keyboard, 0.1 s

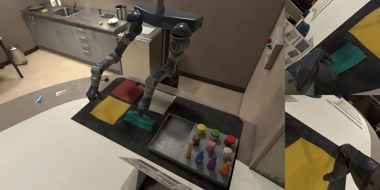R -374 913 938, 11 99 -6, -49 0 -87, 58, tips 15 -3 125, 15 97 126, 7 43 74, -10 40 66, -22 39 60. L -38 940 850, 1 100 4, 51 -4 86, 19, tips 15 -23 124, 15 -71 125, 6 -44 74, -10 -40 66, -22 -39 60. Base. Camera 989, -3 67 74, 100 4 0

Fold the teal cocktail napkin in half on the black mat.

R> a6 w1 L> a2 w1
